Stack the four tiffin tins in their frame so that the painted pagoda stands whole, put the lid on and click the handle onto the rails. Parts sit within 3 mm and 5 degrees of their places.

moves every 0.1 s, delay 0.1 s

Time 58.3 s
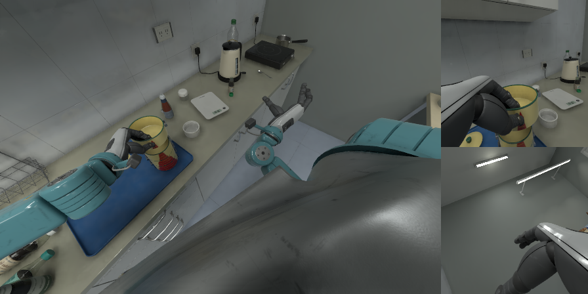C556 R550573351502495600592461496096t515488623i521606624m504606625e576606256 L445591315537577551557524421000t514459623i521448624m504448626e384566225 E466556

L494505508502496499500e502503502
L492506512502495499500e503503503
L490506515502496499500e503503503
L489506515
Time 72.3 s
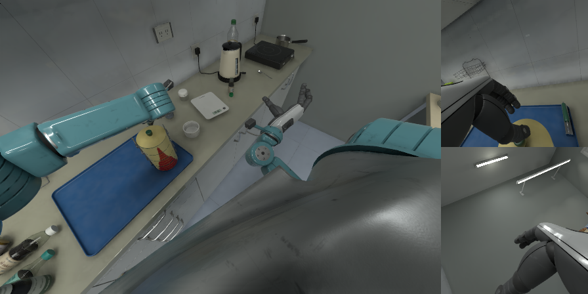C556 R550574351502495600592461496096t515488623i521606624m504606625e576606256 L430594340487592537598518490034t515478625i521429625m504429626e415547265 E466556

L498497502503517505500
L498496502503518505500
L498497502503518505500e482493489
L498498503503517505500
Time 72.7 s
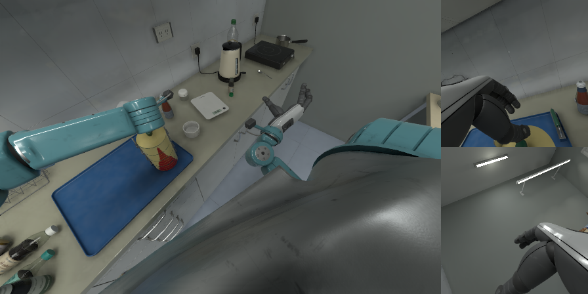C556 R550574351502495600592461496096t515488623i521606624m504606625e576606256 L430593341490589544591526467034t515478625i521429625m504429626e406546260 E466556

L497498505503517505500
L496499505503518505500
L495499506503518505500e484494487
L494500508503518504500e485495487
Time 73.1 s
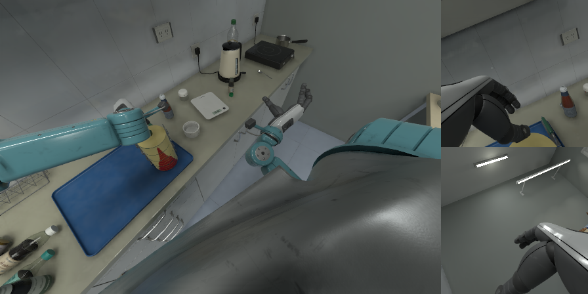C556 R550574351502495600592461496096t515488623i521606624m504606625e576606256 L429592343495587549577535446034t515478625i521429625m504429626e399544255 E466556

L493501510503518504500e487496488
L492503511503517505500e488498488
L491503512503517505500e491499491
L489504514503517505500e492501491
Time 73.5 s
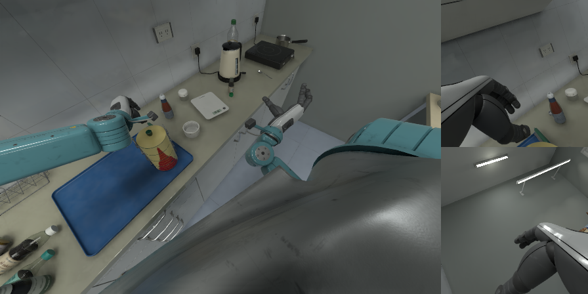C556 R550574351502495600592461496096t515488623i521606624m504606625e576606256 L426592347503585553558542430034t515478625i521429625m504429626e394542250 E466556

L488505516504518505500e494503493
L488507516503517504500
L490507514502515504500
L492506511502511503500
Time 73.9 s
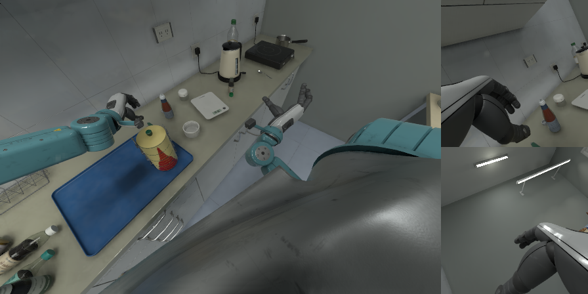C556 R550573351502495600592461496096t515488623i521606624m504606625e576606256 L422594354510583555535549420034t515478625i521429625m504429626e392543248 E466556

L496504506502506502500
hold
hold
hold
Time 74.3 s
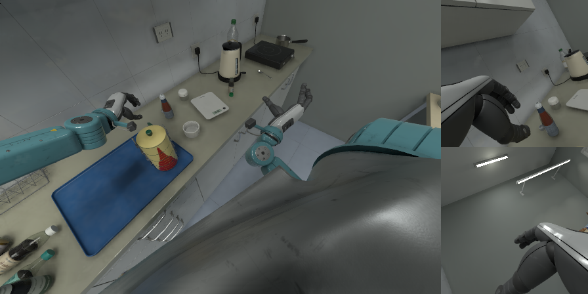C556 R550573351502495600592461496096t515488623i521606624m504606625e576606256 L420596357513582556525552418034t515478625i521429625m504429626e392545247 E466556

L500500500
L499500498 B501500498
L497500496 B502500496
L495500494500499500500 B502501492
L493501491500497500500 B503502489
L492500488500497500500 B505502487
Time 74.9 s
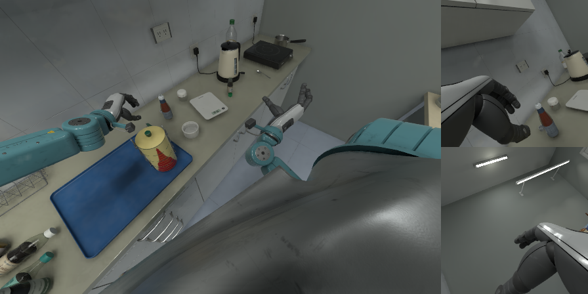C556 R550573351502495600592461496096t515488623i521606624m504606625e576606256 L418596355513582556526552418034t515478625i521429625m504429626e390545246 E466556

L490500486500497500500 B506501485
L488500485499496500500e491496489 B507501482
L489501483499496500500e490496486 B507502480
L488500481500496500500e490498485 B507503479
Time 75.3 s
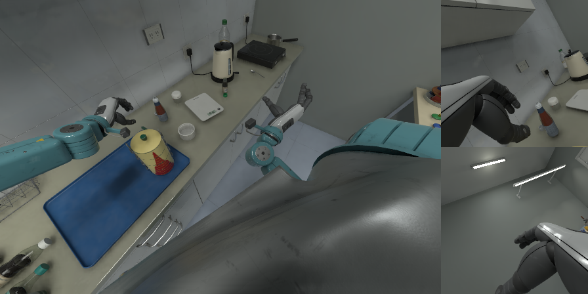C556 R550573351502495600592461496096t515488623i521606624m504606625e576606256 L414596350510582556530552420034t515478625i521429625m504429626e387545241 E466556

L487500480500495500500e490499484 B507503478
L488500480500495500500e490499483 B508502478
L489500481500496500500e491500483 B508502478
L489500481500496500500e491500482 B508502478
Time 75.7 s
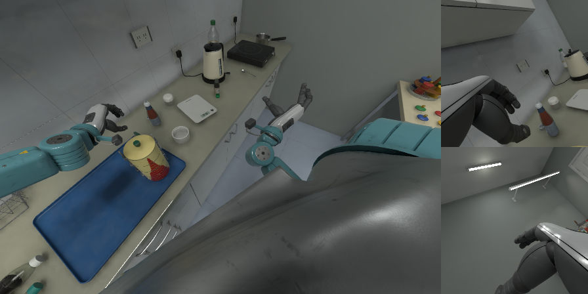C556 R550573351502495600592461496096t515488623i521606624m504606625e576606257 L409596341506582557535552422034t515478625i521429625m504429626e383544235 E466556

L489500480500496499500e492500483 B507502479
L491501481500496500500e493499485 B507502481
L493500484500496500500 B506502483
L493500487500497500500 B505502485
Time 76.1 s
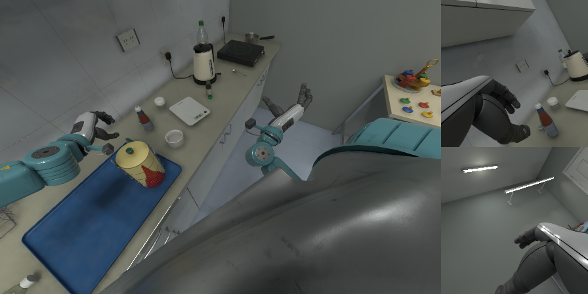C556 R550573351502495600592461496096t515488623i521606624m504606625e576606256 L405596333503582558540552424034t515478625i521429625m504429626e379544227 E466556

L494500488500497500500 B504501487
L496500490 B504501490
L497500493500499500500 B503501493
hold
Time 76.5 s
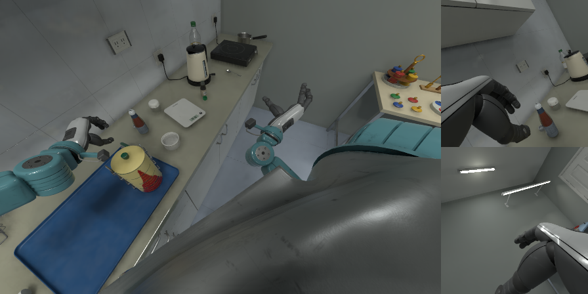C556 R550573351502495600592461496096t515488623i521606624m504606625e576606256 L402596328501582558543552426034t515478625i521429625m504429626e378544223 E466556

hold
hold
L500500500
hold
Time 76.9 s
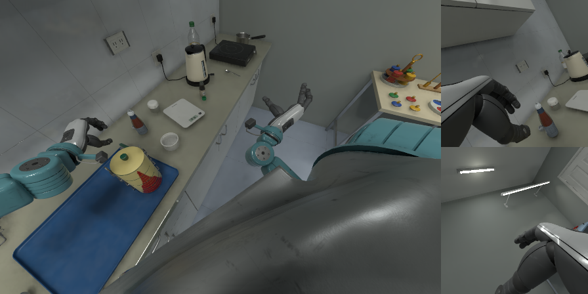C556 R550573351502495600592461496096t515488623i521606624m504606625e576606256 L402596327501582558543552426034t515478625i521429625m504429626e377544222 E466556

hold
hold
hold
R500501500
R500504500e494505495 L500499500e499501500
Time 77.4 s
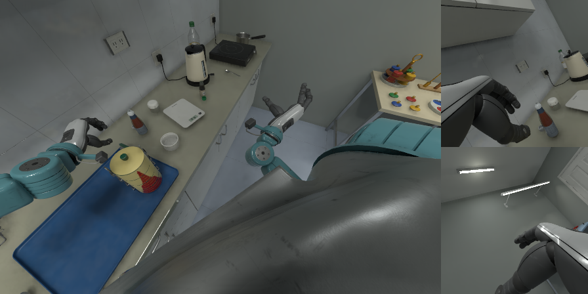C556 R550573351502495600592461496096t515488623i521606624m504606625e576606256 L402596327501582558543552426034t515478625i521429625m504429626e377544222 E466556

R500507500e491509492 Le498502500
R500509500e491511492 Le498503499
R500511500e492512493 Le498504499
R500513500e493514494 Le497505499
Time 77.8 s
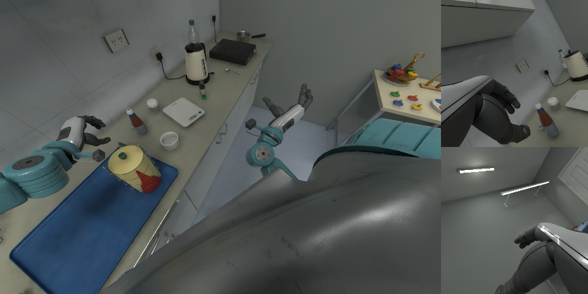C556 R550574350502495600592461496096t515488623i521606624m504606625e574606253 L402593327501582558543552426034t515478625i521429625m504429626e377542221 E466556

R500515500e493517494 Le497506499
R500517500e493518494 Le497507499
R500519500e493520494 L500499500e496508499
R500521500e493521495 Le496508499
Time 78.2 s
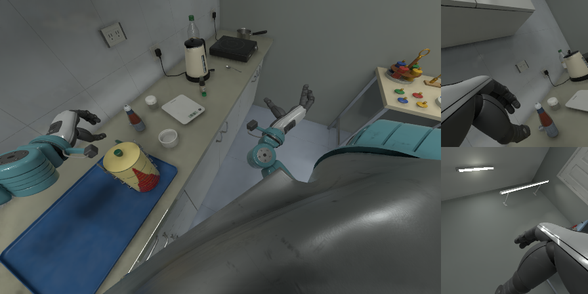C556 R551573349502495600592461496096t515488623i521606624m504606625e571605249 L403586325501582558543552426034t515478625i521429625m504429626e377538220 E466556

R500522500e493521495 Le496509499
R500522500e493520495 Le497509499
R500522500e493520494 Le497509499
R500522500e493520495 Le497509499
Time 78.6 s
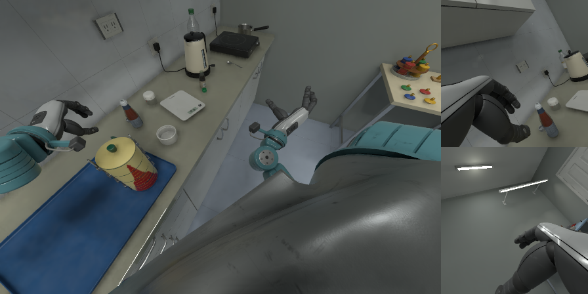C556 R552574347502495600592461496096t515488623i521606624m504606625e570605245 L404576323501582558543552426034t515478625i521429625m504429626e376532217 E466556

R500522500e494520495 Le497509499
R500521500e494520495 Le497509499
R500520500e493520496 Le497510500
R500518500e493518496 Le497509500
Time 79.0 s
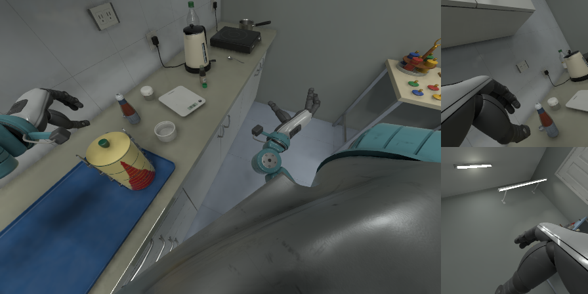C556 R554574345502495600592461496096t515488623i521606624m504606625e569604241 L406567321501582558543552426034t515478625i521429625m504429626e377527215 E466556

R500517500e494516496 Le498508500
R500515500e494513496 L500500500e498507500
R500513500e494511496 L500501500e498506500
R500510500e494509496 Le499505500
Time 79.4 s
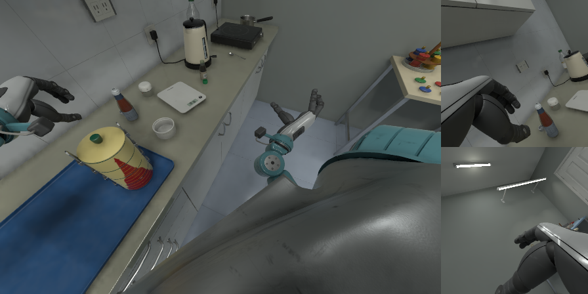C556 R555573343502495600592461496096t515488623i521606624m504606625e567604237 L407559319501582558543552426034t515478625i521429625m504429626e377523212 E466556

R500507500e494507496 L500501500
R500505500e494504496 L500501500
Re494501496
R500501500
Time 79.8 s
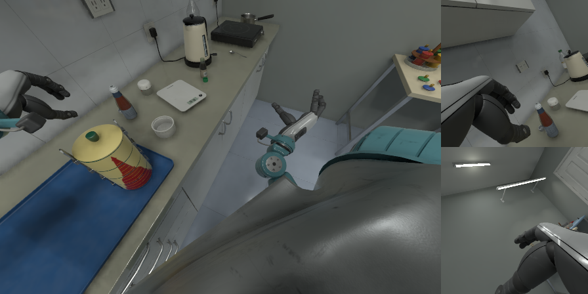C556 R556573342502494600592461496096t515488623i521606624m504606625e565604234 L408557318501582558543552426034t515478625i521429625m504429626e377522212 E466556

hold
hold
L496504504500504501500
L491507508501508503500
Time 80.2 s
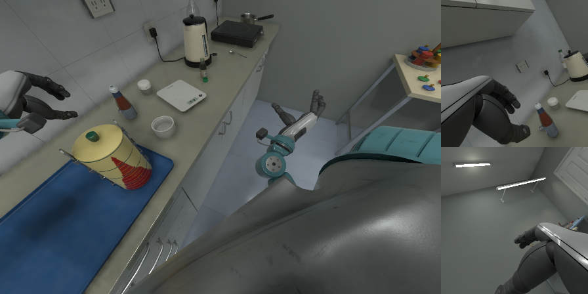C556 R556573342502494600592461496096t515488623i521606624m504606625e564604234 L408557318501582558543552426034t515478625i521429625m504429626e377522212 E466556

L485512512501513504500
L482515515501516505500
L481518516502518506500
L482520516502518506500
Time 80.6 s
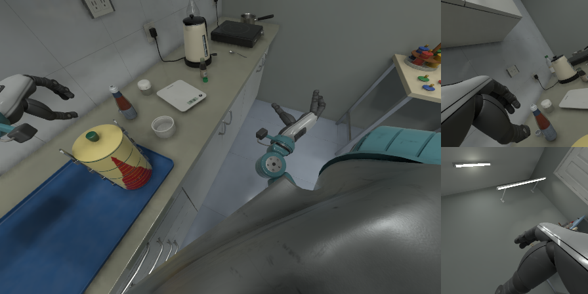C556 R556573342502495600592461496096t515488623i521606624m504606625e564604234 L402562324507581558524555420034t515478625i521429625m504429626e376525210 E466556

L483523515502518506500
L484524514502518505500
L485527513502518505500
L486530512502518506500
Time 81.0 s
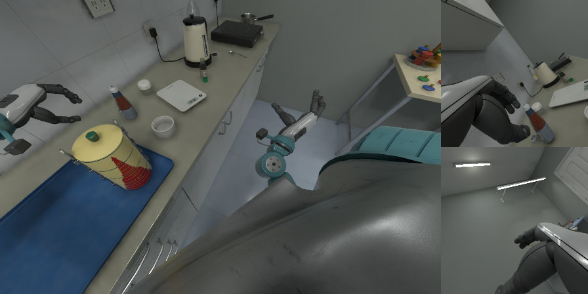C556 R556573342502495600592461496096t515488623i521606624m504606625e564604234 L395572330516581557497558419034t515478625i521429625m504429626e377529213 E466556

L489533510502518506500
L491535509502517505500
L493538506501514504500
L495539504501511503500
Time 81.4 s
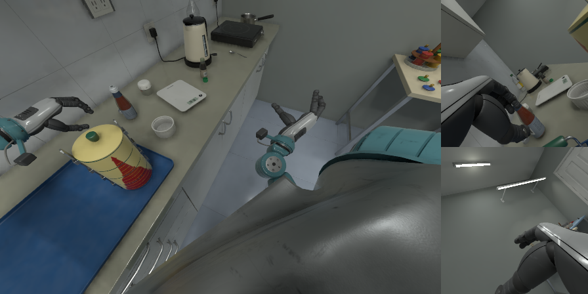C556 R556573342502495600592461496096t515488623i521606624m504606625e564604234 L390586334523581554472559424034t515478625i521429625m504429626e379537223 E466556

L497530502501506502500
L499519502
L500509501
hold
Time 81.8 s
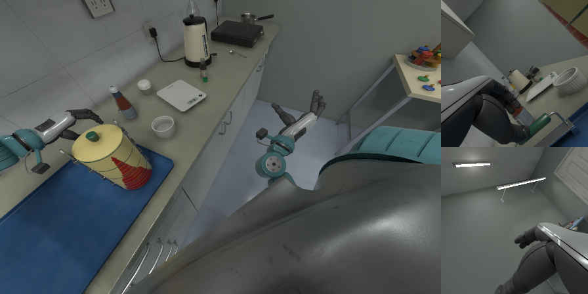C556 R556573342502495600592461496096t515488623i521606624m504606625e564604234 L389598335526581553465559427034t515478625i521429625m504429626e383546230 E466556

hold
hold
E508497
E530488
E562475
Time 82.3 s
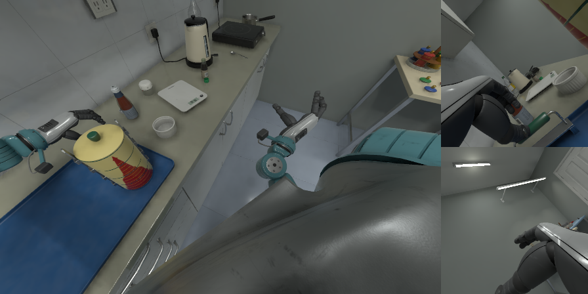C555 R558573341504495600592461495096t515488623i521606624m504606625e564604233 L391598337526581553464559428034t515478625i521429625m504429626e383547232 E467555

E595463
E620453
E631449
E627450
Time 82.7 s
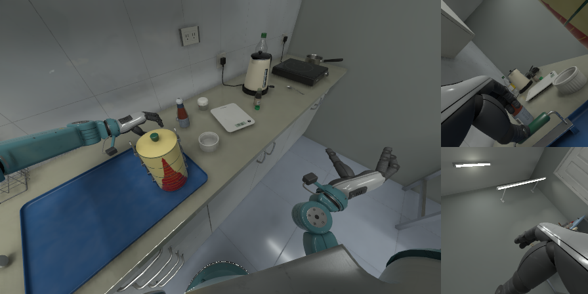C546 R597577306543495590582461458096t515488623i521606624m504606625e560607204 L443601369545581538438559448034t515478625i521429625m504429626e393550276 E491546

E608457
E576470
hold
hold
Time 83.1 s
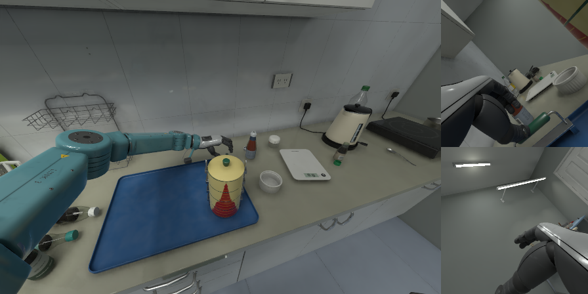C536 R621580254578495562556461427096t515488623i521606624m504606625e543611179 L509605378557581514422559480034t515478625i521429625m504429626e424554316 E516536

hold
hold
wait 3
L501505501
L504510501
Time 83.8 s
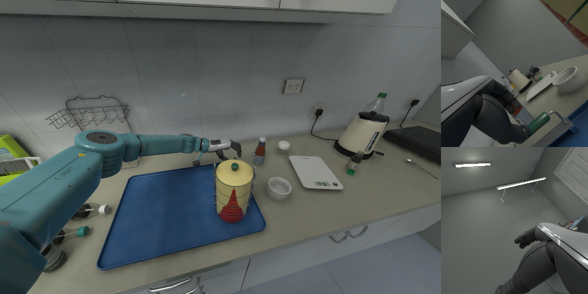C535 R622581250580495559553461425096t515488623i521606624m504606625e541611177 L515605377558581512421559483034t515478625i521429625m504429626e428554318 E518535

L506515501
L507516501
L506516501
L505512501t500496500i500502500m500503500
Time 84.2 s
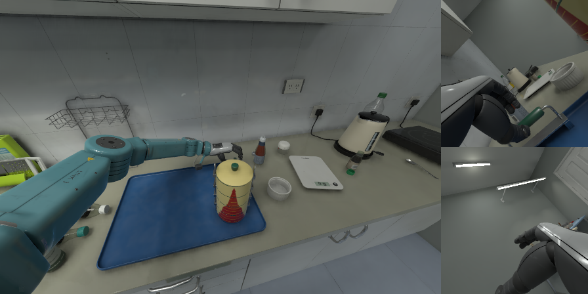C535 R622581250580495559553461425096t515488623i521606624m504606625e541611177 L517611378558581512421559483034t515478625i521429625m504429626e432558318 E518535

L503508501t500493500i500504500m500505500
L502504501i500504500m500505500
Lt500494500i500504500m500506500
Lt500495500i500504500m500506500
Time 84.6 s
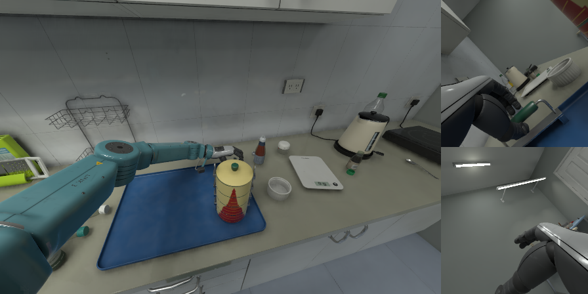C535 R622581250580495559553461425096t515488623i521606624m504606625e541611177 L518615378558581512421559483025t515473625i521432625m504433626e435561318 E518535

L500500500t500495499i500504500m500506499
Lt500495499i500504500m500506499
Lt500499500i500504500m500501500
Li500504500
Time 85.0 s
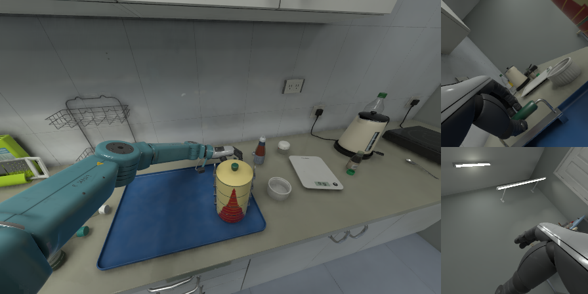C535 R622581250580495559553461425096t515488623i521606624m504606625e541611177 L518615378558581512421559483015t516468625i521437625m504438626e435561318 E518535

Li500505500
Lt500492498i500503499m500503499
Lt501484495i499507497m500506498
Lt502478492i499511495m500508497
Lt502480493
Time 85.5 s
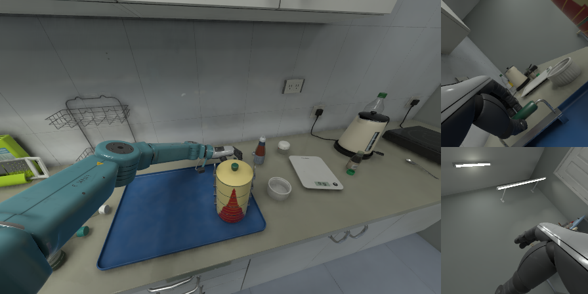C535 R622581250580495559553461425096t515488623i521606624m504606625e541611177 L518615378558581512421559483013t515467624i521439625m504439626e435561318 E518535

Lt502480493i500512496m500508497
L500499500
L500494500
L500487500
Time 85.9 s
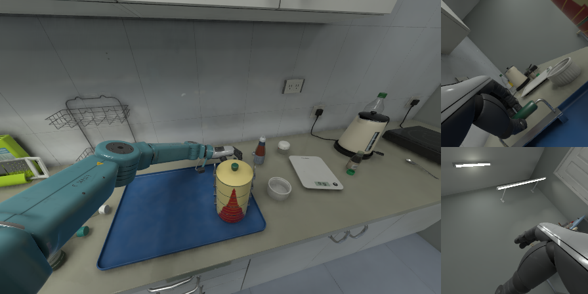C535 R622581250580495559553461425096t515488623i521606624m504606625e541611177 L518615378558581512421559483012t516467624i522439625m504439625e435561318 E518535

L500475500500498501500
L500464500500496501500
L499455499500491500500
L499451498500486499500
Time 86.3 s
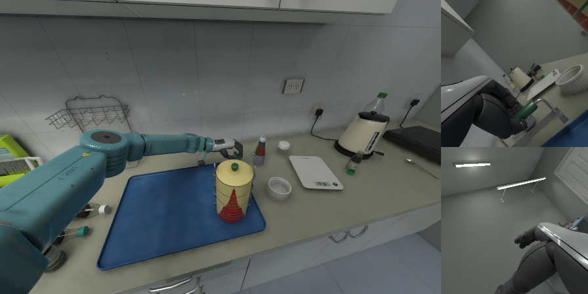C535 R622581250580494559553461425096t515488623i521606624m504606625e541611177 L518603378556581515421558479012t516467624i522439625m504439626e430554319 E518535

L499450497500483500500
L499451496500483500500
L499454493500482500500
L498457489500482500500
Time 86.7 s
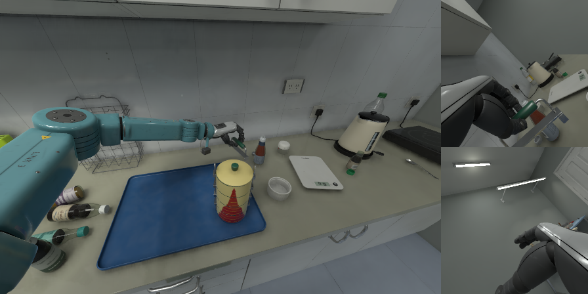C535 R622581250580494559553461425096t515488623i521606624m504606625e541611177 L518582377551581528429559461012t516467624i522440625m504439626e419540317 E518535

L497461484500482500500
L496464479500482500500
L496467472500482500500
L496470467500481500500
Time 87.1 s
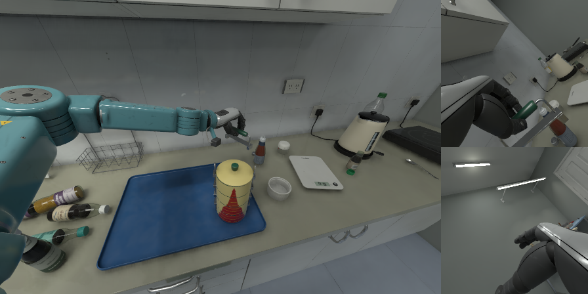C535 R622581250580494559553461425096t515488623i521606624m504606625e541611177 L516566370542581541442559443012t516467624i522440625m504439626e414529314 E518535

L495474461500481500500e505477495
L496477457500482500500
L496481454500482501500
L496486452500481501500
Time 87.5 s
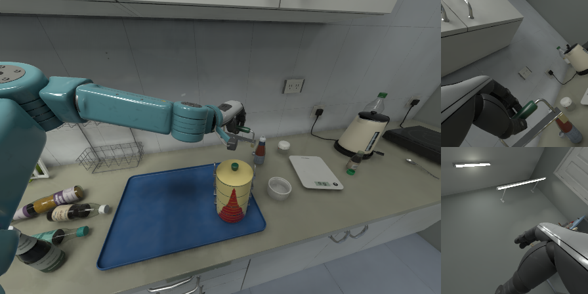C535 R622581249580495559553461425096t515488623i521606624m504606625e541611177 L513555354530581551459559430012t516467624i522440625m504439626e415520311 E518535

L496491453500481501500e537475500
L497494456500481500500e543477500
L498499462500482500500e547481499
L499504470499483501500e548484496
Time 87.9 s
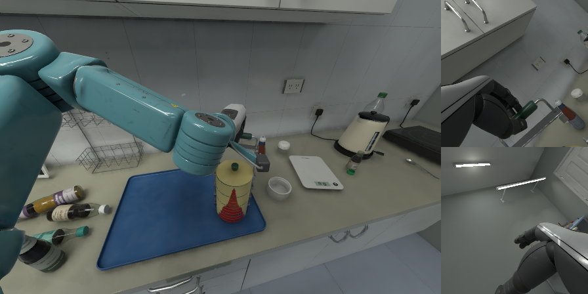C535 R622581250580495559553461425096t515488623i521606624m504606625e541611177 L511551335516581557480559422012t516467624i522440625m504439626e429510311 E518535

L500507480499486501500e539486494
L501508488500491500500e528492495
L500505495500495500500e515496497
L500502499
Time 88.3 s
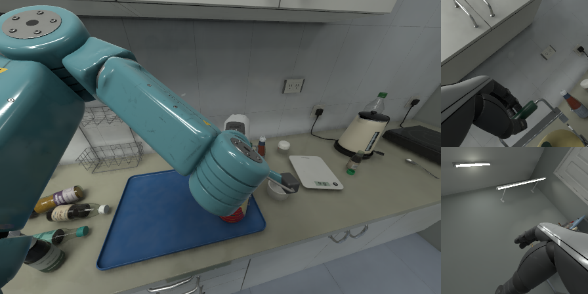C535 R622581249580495559553461425096t515488623i521606624m504606625e541611177 L510554327506581559493559420012t516467624i522440625m504439626e444505310 E518535

hold
hold
L500502500500501501500
L499505500499502501500e499496497
